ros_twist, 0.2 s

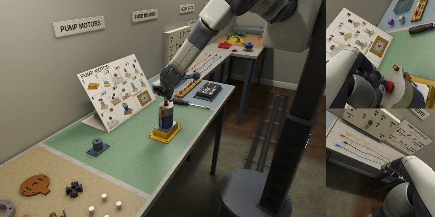R 302 -473 495, 0 0 -100, 100 0 0, 96, tips 15 -12 123, 21 106 124, 4 106 125, -13 107 122, -28 104 102. L 333 519 170, 17 -9 -98, -84 51 -19, 0, tips 21 -44 80, 18 -44 123, 6 -44 75, -10 -40 66, -22 -39 60. Camera -264 1165 608, 60 -64 -48, -73 -69 0

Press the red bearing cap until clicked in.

right_twist: {linear: {x: 0.000, y: 0.000, z: 0.000}, angular: {x: 0.00, y: 0.00, z: 0.00}}
right_gripper: {position: 0.096}
right_thumb: {thumb_x: 0.000, thumb_y: 0.000, thumb_z: 0.000}
right_index: {index_x: 0.000, index_y: 0.000, index_z: 0.000}
right_middle: {middle_x: 0.000, middle_y: 0.000, middle_z: 0.000}
right_ring: {ring_x: 0.000, ring_y: 0.000, ring_z: 0.000}
right_little: {little_x: 0.000, little_y: 0.000, little_z: 0.000}
left_twist: {linear: {x: 0.001, y: 0.000, z: 0.020}, angular: {x: 0.00, y: 0.00, z: 0.00}}
left_gripper: {position: 0.000}
left_thumb: {thumb_x: 0.000, thumb_y: 0.000, thumb_z: 0.000}
left_index: {index_x: 0.000, index_y: 0.000, index_z: 0.000}
left_middle: {middle_x: 0.000, middle_y: 0.000, middle_z: 0.000}
left_ring: {ring_x: 0.000, ring_y: 0.000, ring_z: 0.000}
left_little: {little_x: 0.000, little_y: 0.000, little_z: 0.000}
